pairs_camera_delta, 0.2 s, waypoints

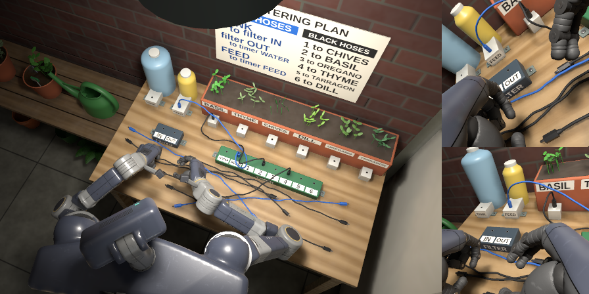R -154 80 1486, -71 4 70, 35 -84 41, 33, tips 15 23 124, 24 71 126, 6 71 125, -10 41 66, -21 39 60. L -250 61 1553, 1 42 91, -36 85 -39, 9, tips 18 -29 106, 18 -64 107, 6 -43 74, -10 -40 66, -21 -39 59. Base. Camera 2372, -2 -42 -91

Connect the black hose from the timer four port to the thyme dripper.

R: position x=-10 y=-1 z=+15 rotation rx=+2.1 ry=-4.9 rz=+2.3 grip=-2 thumb thumb_x=+0 thumb_y=-1 thumb_z=+0 index index_x=+0 index_y=-2 index_z=+0 middle middle_x=+0 middle_y=-1 middle_z=+0 ring ring_x=+0 ring_y=+0 ring_z=+1 little little_x=+1 little_y=+0 little_z=+0 | L: position x=+4 y=+20 z=+36 rotation rx=+0.0 ry=+0.2 rz=+0.5 grip=+1 thumb thumb_x=+0 thumb_y=+0 thumb_z=+0 index index_x=+0 index_y=+0 index_z=-1 middle middle_x=+0 middle_y=+0 middle_z=+0 ring ring_x=+0 ring_y=+0 ring_z=+1 little little_x=+0 little_y=+0 little_z=+0
